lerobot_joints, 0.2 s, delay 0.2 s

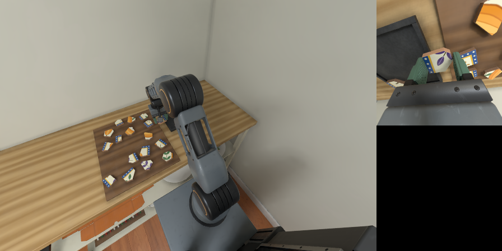R joints 1 35 91 0 54 2, 561 -6 64, 0 0 -100, 6 100 0, 57. Torso joints 462. Base. Camera 7 128 646, 56 -33 -76, -51 -86 0
{"j1.pos": 0.8, "j2.pos": 35.0, "j3.pos": 91.4, "j4.pos": 0.3, "j5.pos": 53.7, "j6.pos": 2.4, "grip.pos": 60, "t1.pos": 462.5, "forward.pos": 0.0, "left.pos": 0.0, "turn_left.pos": 0.0}

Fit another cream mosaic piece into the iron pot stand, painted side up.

{"j1.pos": 12.5, "j2.pos": 41.7, "j3.pos": 79.8, "j4.pos": 0.0, "j5.pos": 58.5, "j6.pos": -11.6, "grip.pos": 56, "t1.pos": 462.5, "forward.pos": 0.1, "left.pos": 0.0, "turn_left.pos": 0.0}
